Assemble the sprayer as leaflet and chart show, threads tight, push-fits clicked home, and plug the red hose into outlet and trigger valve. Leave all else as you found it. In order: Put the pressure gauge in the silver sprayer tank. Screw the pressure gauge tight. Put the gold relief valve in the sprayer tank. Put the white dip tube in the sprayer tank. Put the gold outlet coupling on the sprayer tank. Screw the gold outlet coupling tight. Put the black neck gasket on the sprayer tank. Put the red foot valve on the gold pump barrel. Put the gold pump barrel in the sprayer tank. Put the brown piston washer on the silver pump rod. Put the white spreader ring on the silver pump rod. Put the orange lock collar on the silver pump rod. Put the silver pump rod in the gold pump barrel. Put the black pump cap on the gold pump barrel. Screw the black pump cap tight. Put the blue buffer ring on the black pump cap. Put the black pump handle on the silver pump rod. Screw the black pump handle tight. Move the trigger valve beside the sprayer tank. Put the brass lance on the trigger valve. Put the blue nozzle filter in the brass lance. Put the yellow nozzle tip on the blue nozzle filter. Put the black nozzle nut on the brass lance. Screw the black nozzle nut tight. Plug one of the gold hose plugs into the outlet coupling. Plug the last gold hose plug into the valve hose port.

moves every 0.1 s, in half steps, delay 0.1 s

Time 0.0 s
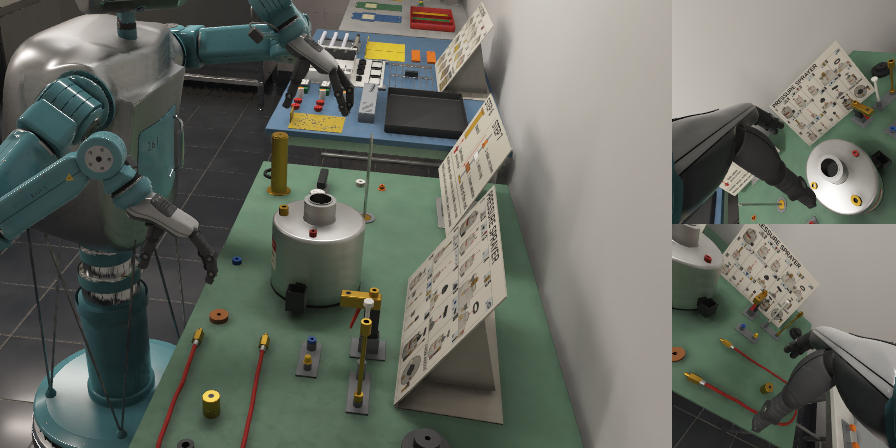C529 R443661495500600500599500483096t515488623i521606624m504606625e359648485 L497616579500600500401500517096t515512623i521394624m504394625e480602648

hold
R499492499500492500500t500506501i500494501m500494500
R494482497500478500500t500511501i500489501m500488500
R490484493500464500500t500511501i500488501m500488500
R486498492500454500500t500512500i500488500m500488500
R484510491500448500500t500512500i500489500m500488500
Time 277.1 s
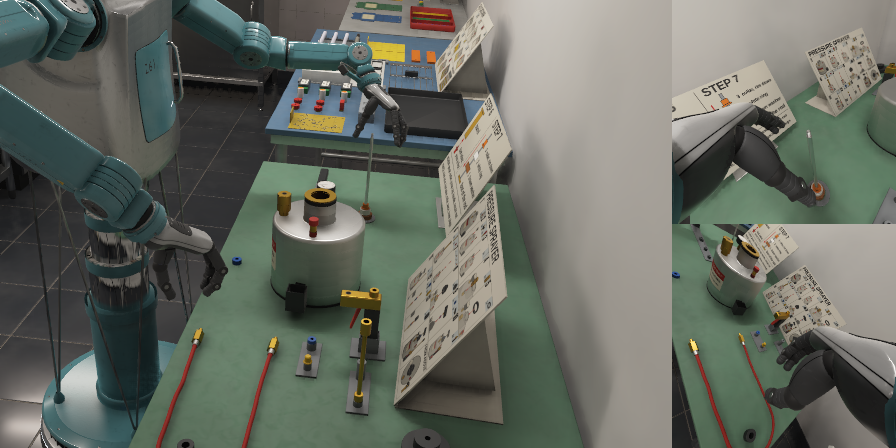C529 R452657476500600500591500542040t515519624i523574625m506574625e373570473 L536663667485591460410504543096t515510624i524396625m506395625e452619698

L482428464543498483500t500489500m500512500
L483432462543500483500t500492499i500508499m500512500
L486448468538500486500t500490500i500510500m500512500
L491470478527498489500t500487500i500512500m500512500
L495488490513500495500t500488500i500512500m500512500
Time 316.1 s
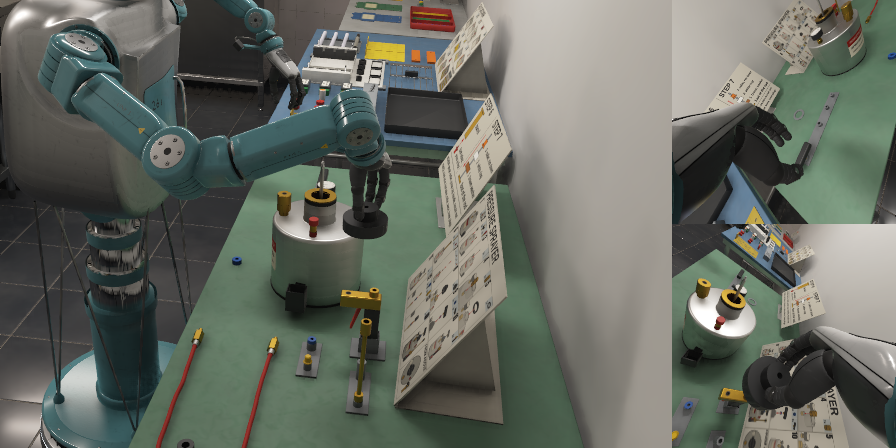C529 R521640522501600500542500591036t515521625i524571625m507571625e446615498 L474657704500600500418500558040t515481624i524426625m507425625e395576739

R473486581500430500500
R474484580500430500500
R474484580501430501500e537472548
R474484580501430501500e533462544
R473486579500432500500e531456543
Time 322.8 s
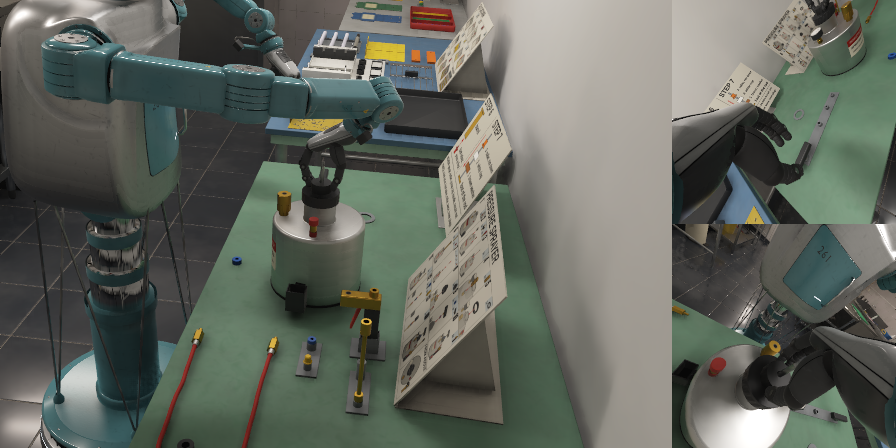C529 R502657579498600498412499548035t516522624i524572626m507571625e467599542 L474657704500600500418500558040t515481624i524426625m507425625e395576739

R503504497503620500500
R503502497503620500500e452486373
R503502497503618500500
R503502497503606500500t500512498i499492498
R503502497503594500500e469446454
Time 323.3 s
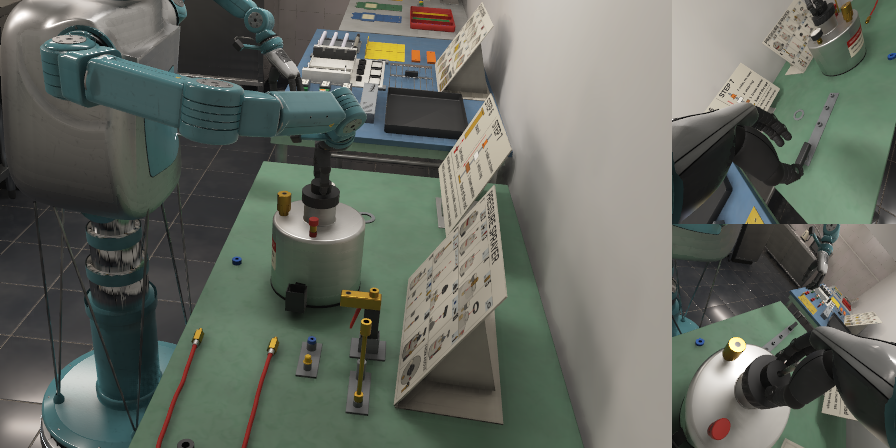C529 R502657579499600501500499600035t516522624i524572626m507571625e457596509 L474657704500600500418500558040t515481624i524426625m507425625e395576739

R501504499503582500500
R501502499503568500500e490418502
R503502497503556500500
R501502499500550500500e500458511
R501502499500548500500e498502496 Le500500500
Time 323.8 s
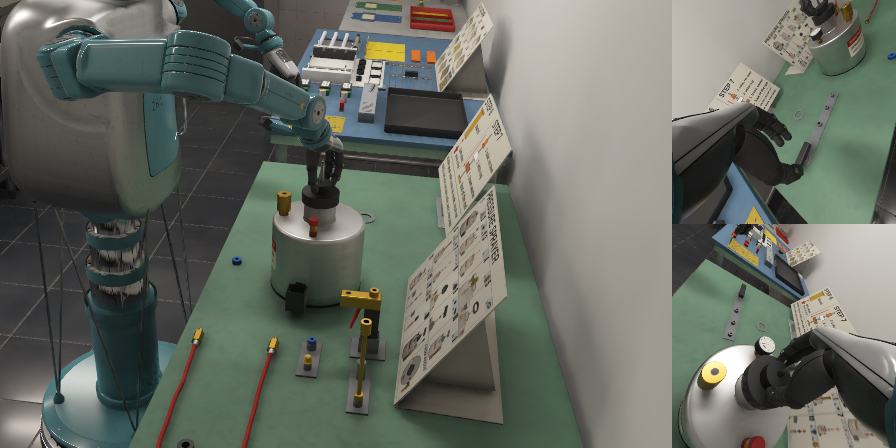C529 R502657578500600502560499580035t515521624i524571625m507570625e453578505 L474657704500600500418500558040t515481624i524426625m507425625e395576739

R501504499501556501500e497544480
R501504499500576500500e502568483
R503504497500594497500
R503502497500606497500
R501502499501614499500e543522571
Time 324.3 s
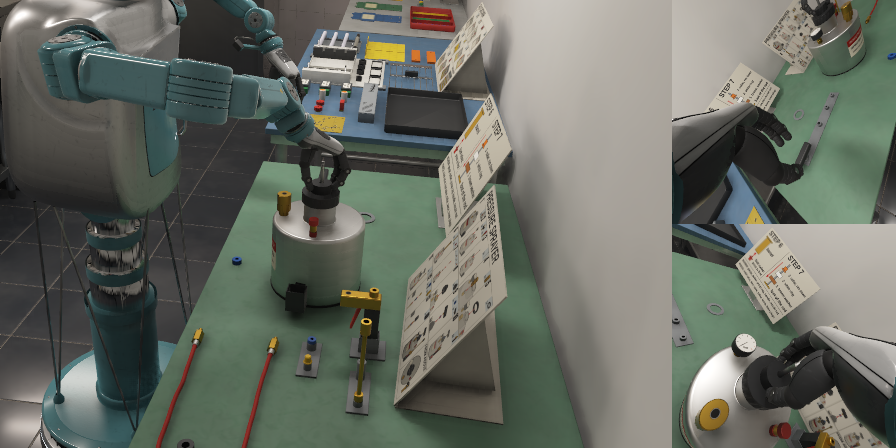C529 R502658578500600502597499525035t514521624i524571625m507570625e454587504 L474657704500600500418500558040t515481624i524426625m507425625e395576739

R501502499500620500500
R501502499499616499500e544510599
R501502499497576497500
R501502499497530497500t504514497i498494499
hold
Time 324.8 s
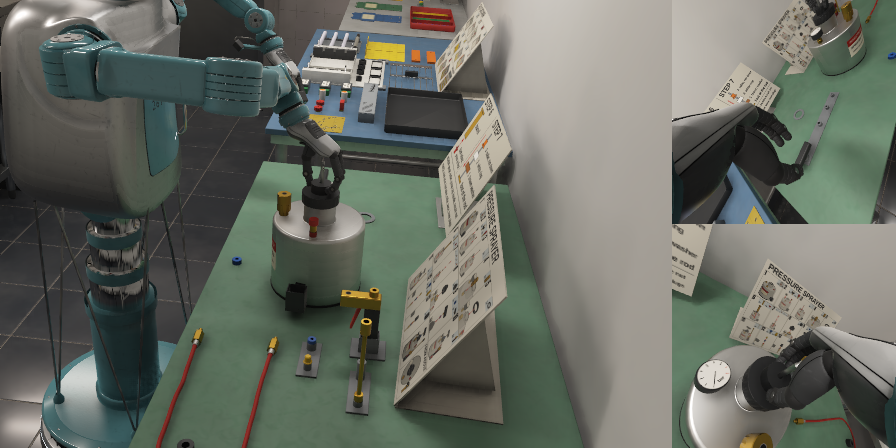C529 R502658578503600501582499443035t513521624i524570625m507570625e463591523 L474657704500600500418500558040t515481624i524426625m507425625e395576739

hold
R503502497499498501500t503511498i499495499m500497499
R503502497499494501500t501504500i500498500m500499500
R503502497500494500500t499500500i500501500m500501500
R503502497500488500500t499499500
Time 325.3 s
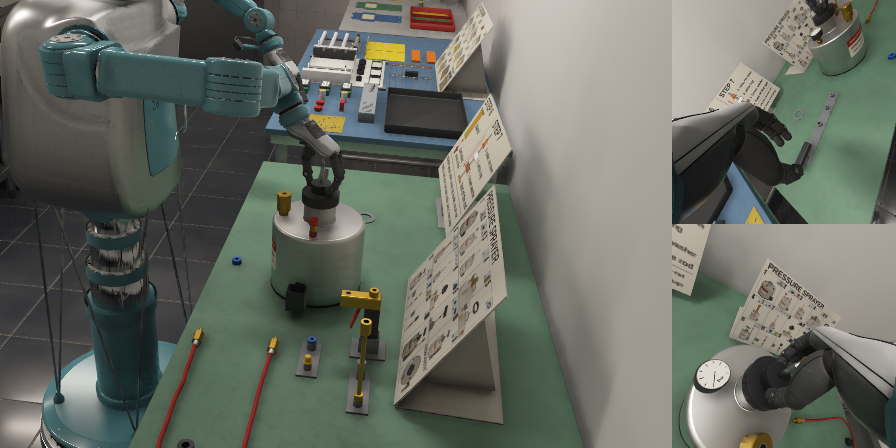C529 R502658578502600501583499445036t514520624i523571625m507570625e463591523 L474657704500600500418500558040t515481624i524426625m507425625e395576739

R503500500497454503500t499499500i500502500m500502500e488484469
R502498504496416504500t500499500i500503500m500503500
R500496503497394503500t500496500i500506500m500507500e464480425
R500496500500388500500t501493500i500508500m500509500
R500496500501394501500t501492500e460486435
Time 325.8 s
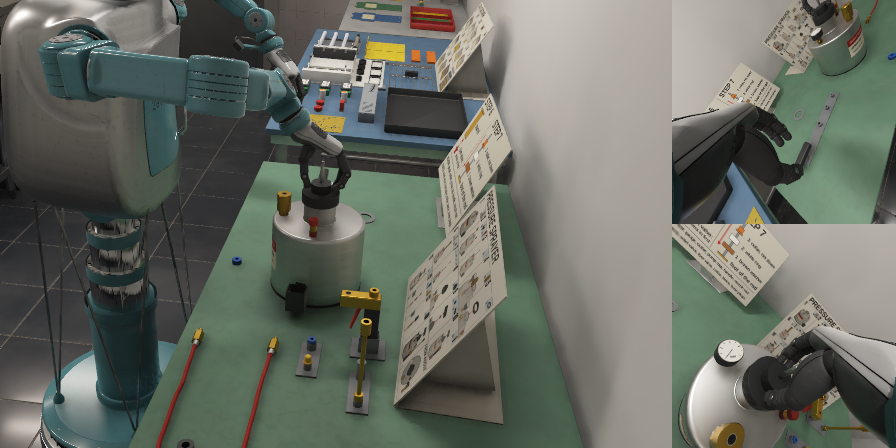C529 R502657579500600499600500504046t514515624i523576625m507576625e459587513 L474657704500600500418500558040t515481624i524426625m507425625e395576739

R499500499501404501500t501497500e470470461
R500500500501414501500t501500500
R501498499501428499500t500502500
R501496499501438499500
R503498500501442501500t500501500
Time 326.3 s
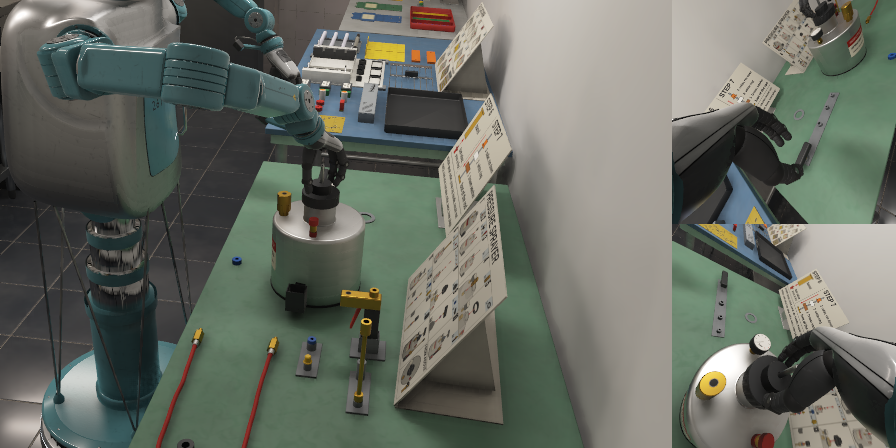C529 R502657579500600499567500574055t515512624i523581625m507581625e452581503 L474657704500600500418500558040t515481624i524426625m507425625e395576739

R503498500500440500500e501554490
R500500500500432500500
R499500499500426500500
R499500501501420499500
R499502501500406500500e534536557
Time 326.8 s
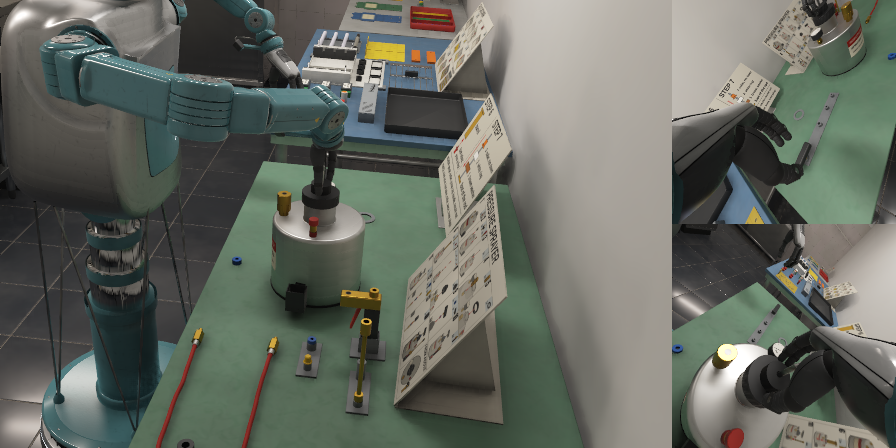C529 R502657578500600500512500599054t515512624i523581625m507581625e454593503 L474657704500600500418500558040t515481624i524426625m507425625e395576739

R500502500500390500500
R501500501500384500500
R501502501500382500500e545506625
R501504501499382499500
R500502500497392497500
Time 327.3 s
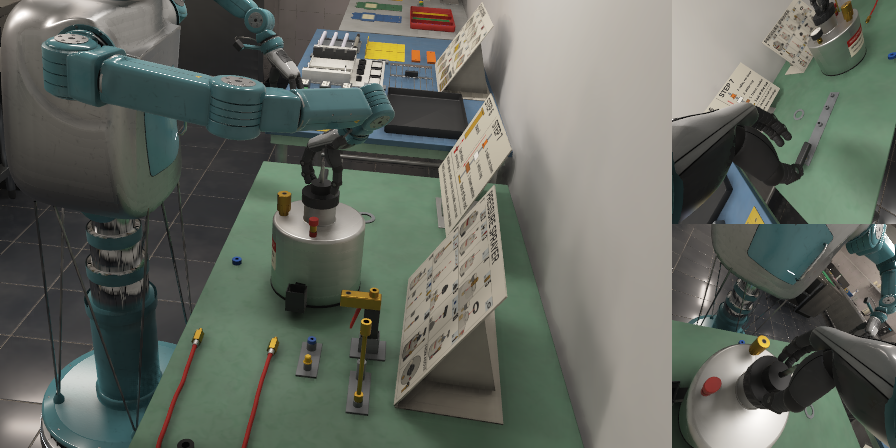C529 R502657579500600502422499563054t515512624i523581625m507581625e464600526 L474657704500600500418500558040t515481624i524426625m507425625e395576739

R499502501496434499500
hold
hold
R503500497499500499500
hold
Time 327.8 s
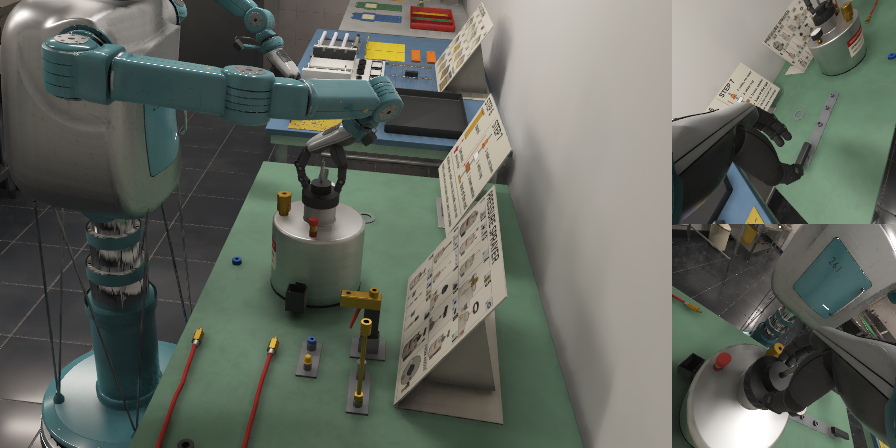C529 R502658579500600501404500528054t515512624i523581625m507581625e467600543 L474657704500600500418500558040t515481624i524426625m507425625e395576739

hold
R500500500499504499500t500503500i501497500m500497500
R500500500500508500500t500505500i501495500m500495500
R500500500500506500500t500505500i500495500m500495500
Rt500505500i500495500m500495500
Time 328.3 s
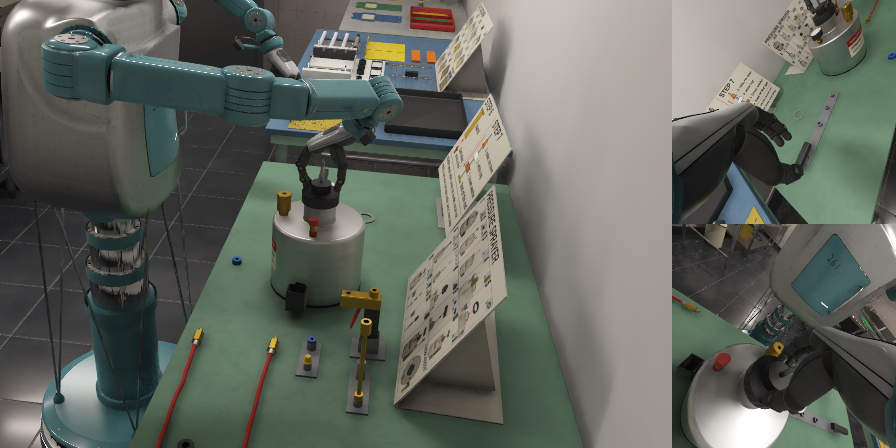C529 R502658579500600501405500531048t515515624i524577625m507578625e467600542 L474657704500600500418500558040t515481624i524426625m507425625e395576739

R500500500500502500500t500504500i500495500m500495500
Rt500504500i499500500m500495500
R501500499500502500500t500504500i500501500m499500500
R501500499500510500500t500504500m500501500
R501502499500544500500t500504500e494496451
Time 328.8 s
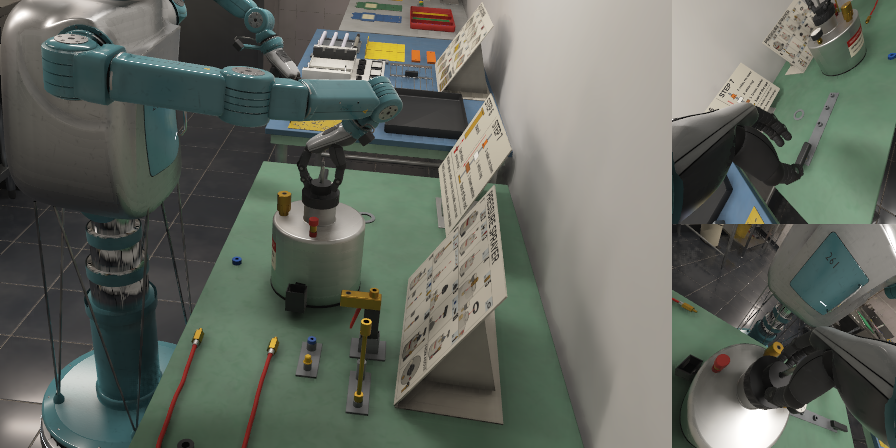C529 R502657579500600500406500533040t515521624i524576625m506575626e467600541 L474657704500600500418500558040t515481624i524426625m507425625e395576739

R500502500500580500500t500499500m500499500
R499500499500604500500t501504499i499497500m500495499
R499500499500616500500t501509498i499495499m500494498e459494374
R499498499503620500500t502514497i499493499m500493498
R500498500503616500500e452472402
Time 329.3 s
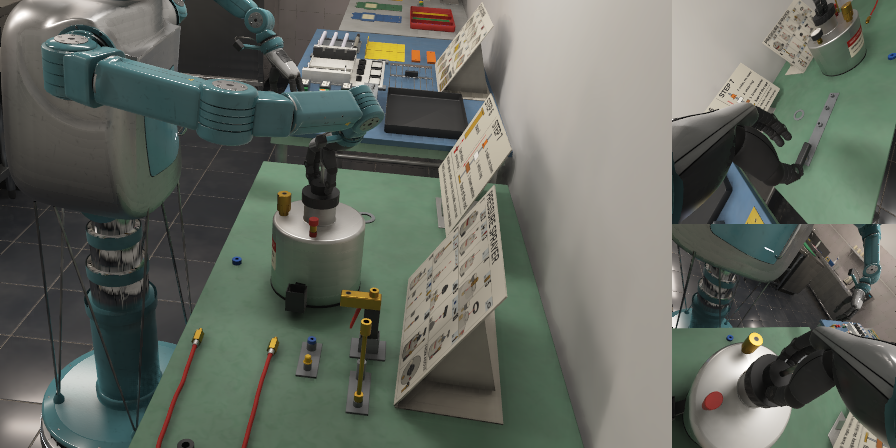C529 R502658578501600498460502592037t515523624i524575625m507574625e462599518 L474657704500600500418500558040t515481624i524426625m507425625e395576739

R501498501503600500500m499493498
R501498501503584500500e473444461
R501498501501576499500t500512497
R501498501501570499500
R501498501503562500500e493456499
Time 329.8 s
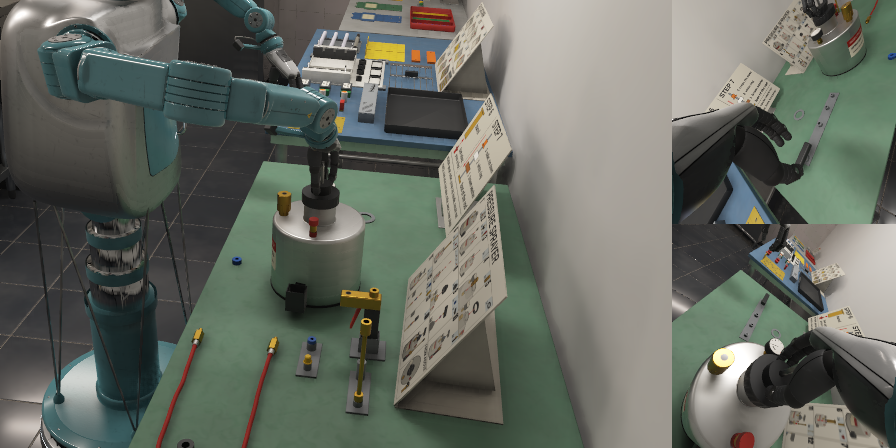C529 R502658578500600499541501591036t516522624i524574625m506573625e453587503 L474657704500600500418500558040t515481624i524426625m507425625e395576739

R501498501503558500500e496492496
R501498501500558500500t500512498m500495499e498518493
R503498500500568500500t500513498
R503498500501582499500t501512498i500496499
R504498501501592499500t501513497i499495499
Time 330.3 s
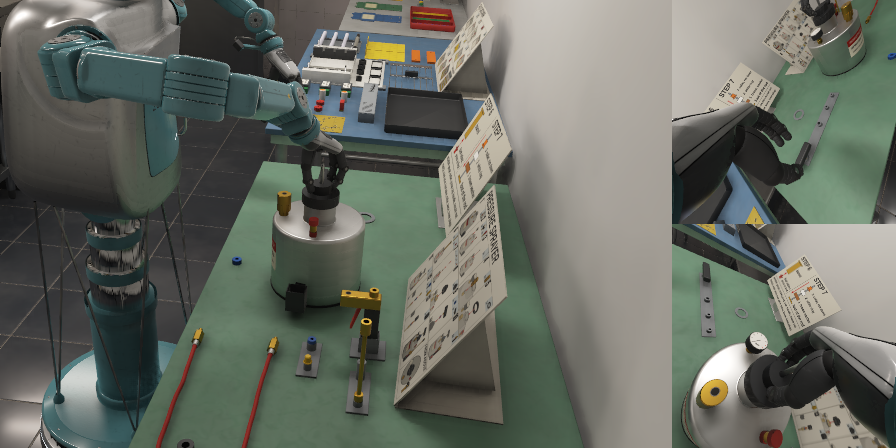C529 R501658579499600499585501553036t514522624i524573625m506573625e452585502 L474657704500600500418500558040t515481624i524426625m507425625e395576739

R506500500501604499500i499495499e537514560
R506500500500614500500
R506498500499618499500
R504498498499608499500e537518587
R501498499499566499500
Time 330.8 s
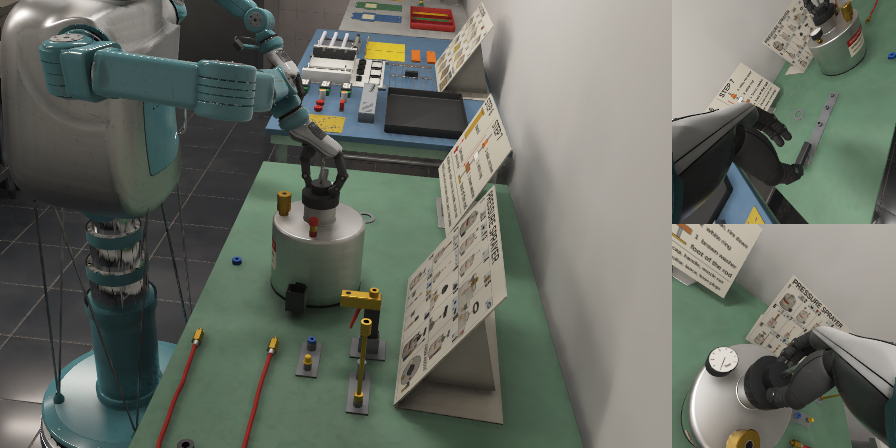C529 R502658579500600501591501459036t513521624i524572625m506572625e461591518 L474657704500600500418500558040t515481624i524426625m507425625e395576739

hold
R503498497
hold
Rt502511498i500498500m500497499
R503498497499498501500t501503500i500499500m500499500
R503498497499494501500t500499500i500501500m500501500
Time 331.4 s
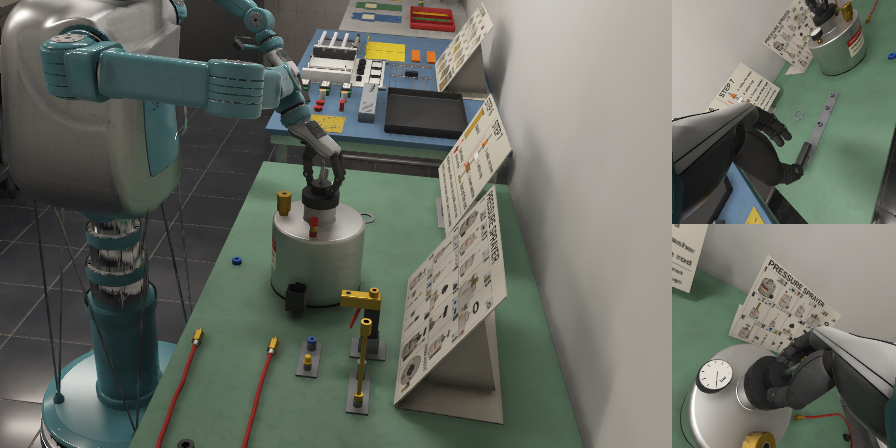C529 R502658579500600500582500442036t513521624i524572625m506572625e464592525 L474657704500600500418500558040t515481624i524426625m507425625e395576739

R503500497500494500500t500499500i500502500m500502500
R501500499500486500500t500499500i500503500m500503500
R500498500499450501500t500499500i500503500m500503500
R501498499499414501500t500495500i500506500m500506500e471480429
R500498497501392501500t500494500i500506500m500506500
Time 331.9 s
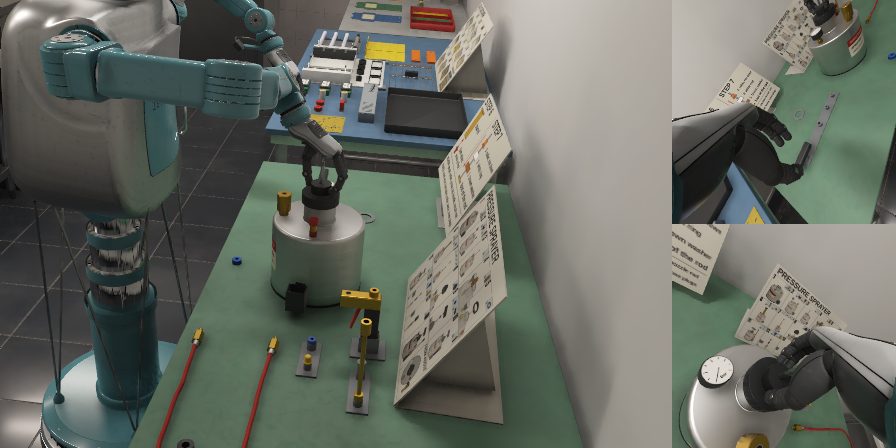C529 R502658579500600500591500458043t514517625i524575625m506575625e463591521 L474657704500600500418500558040t515481624i524426625m507425625e395576739

R497498497501386501500t501495500m500505500e455484419
R497498500500394500500t501498500
R499500501501404501500t501500500e472474463
R500502500501414501500
R500498500503426500500
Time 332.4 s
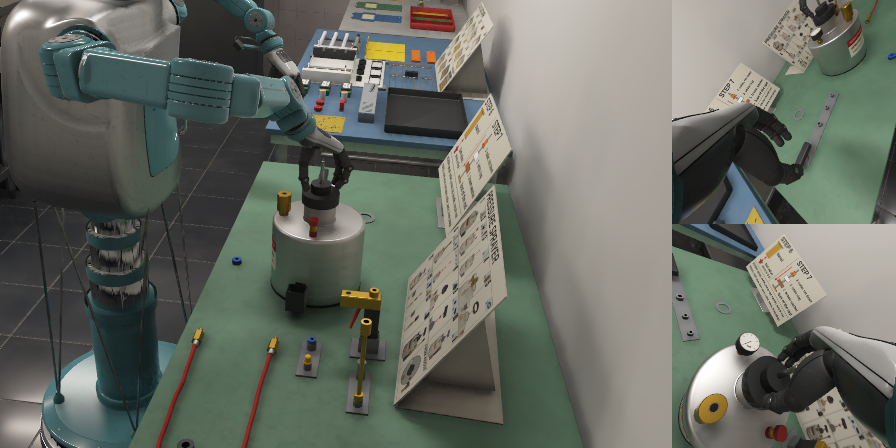C529 R502658579500600499587501550055t514512625i524581625m506581625e453585503 L474657704500600500418500558040t515481624i524426625m507425625e395576739

R501498499503436500500
R503498500500442500500e500524494
R503500500500438500500
R500502500500430500500
R499500501500426500500
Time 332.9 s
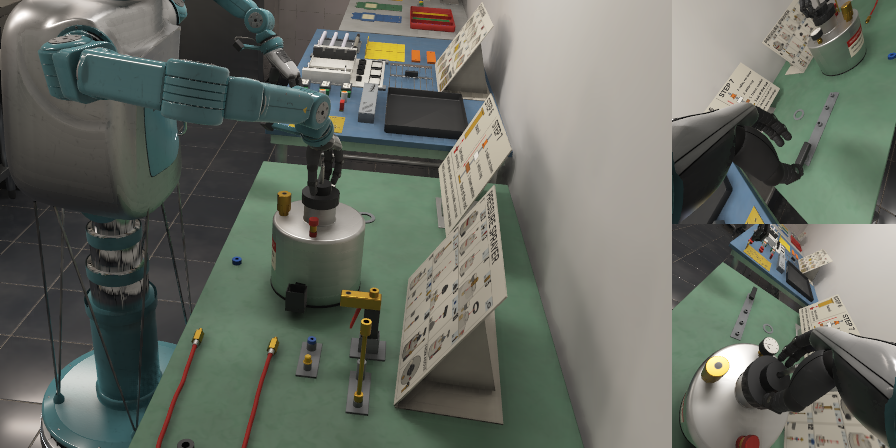C529 R502657579500600499542501591054t515512625i524581625m506581625e452588502 L474657704500600500418500558040t515481624i524426625m507425625e395576739

R499500501500418500500
R500500500500402500500
R500502500500388500500e547524591
R500502500500382500500
R501502501500382500500
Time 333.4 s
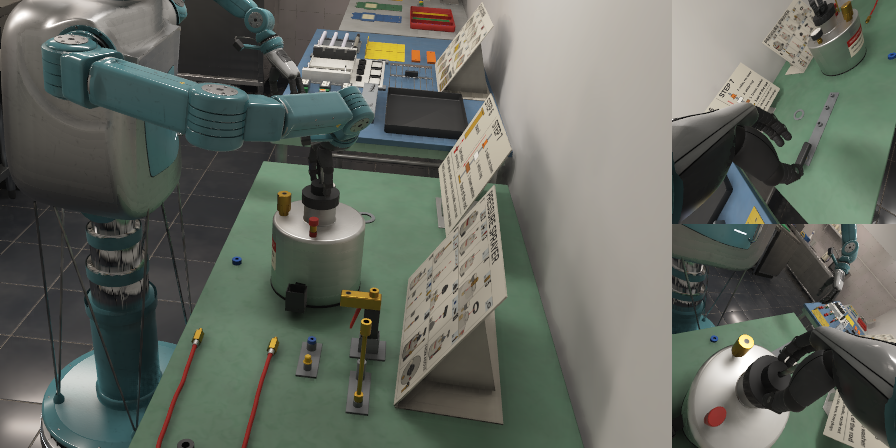C529 R502658578500600500461500592054t515512625i524581625m506581625e460600514 L474657704500600500418500558040t515481624i524426625m507425625e395576739

R500504503499382499500e533498635
R499504501497404497500
R500500500496450499500
hold
hold
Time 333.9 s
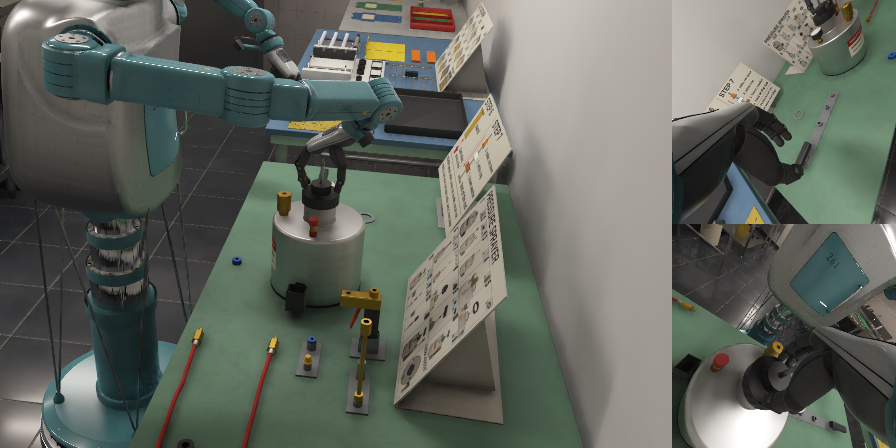C529 R502658579500600501405499530054t515512625i524581625m506581625e467600541 L474657704500600500418500558040t515481624i524426625m507425625e395576739

hold
hold
R501500499499504499500t500502500i500498500m500498500
R501500499500506500500t500505500i500495500m500495500
R501500499500506500500m500495500
